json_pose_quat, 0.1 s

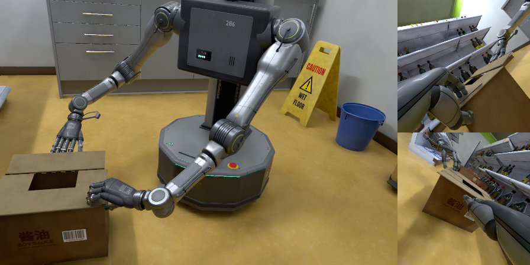R 452 -506 201, 20 11 -97, 85 47 23, 35, tips 66 123 88, 32 170 115, 5 182 122, -21 173 116, -47 145 104. L 648 -154 259, 13 -66 -74, -14 73 -67, 43, tips 19 -25 148, 25 -85 149, 5 -87 149, -15 -82 145, -33 -83 130. Camera 1235 457 1001, -80 -36 -48, -46 88 9
{"right": {"position": [0.452, -0.506, 0.201], "rotation": [0.058, 0.506, 0.855, 0.099], "gripper": 0.035, "thumb": [0.066, 0.123, 0.088], "index": [0.032, 0.170, 0.115], "middle": [0.005, 0.182, 0.122], "ring": [-0.021, 0.173, 0.116], "little": [-0.047, 0.145, 0.104]}, "left": {"position": [0.648, -0.154, 0.259], "rotation": [0.033, -0.089, 0.929, -0.358], "gripper": 0.043, "thumb": [0.019, -0.025, 0.148], "index": [0.025, -0.085, 0.149], "middle": [0.005, -0.087, 0.149], "ring": [-0.015, -0.082, 0.145], "little": [-0.033, -0.083, 0.130]}}

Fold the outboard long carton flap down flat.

{"right": {"position": [0.461, -0.497, 0.251], "rotation": [0.057, 0.505, 0.855, 0.099], "middle": [0.005, 0.183, 0.121], "ring": [-0.021, 0.172, 0.116], "little": [-0.047, 0.147, 0.100]}, "left": {"position": [0.648, -0.155, 0.257], "rotation": [0.032, -0.089, 0.929, -0.358], "gripper": 0.028, "thumb": [0.018, -0.031, 0.147], "index": [0.025, -0.081, 0.149], "middle": [0.005, -0.085, 0.148], "ring": [-0.015, -0.080, 0.145]}}
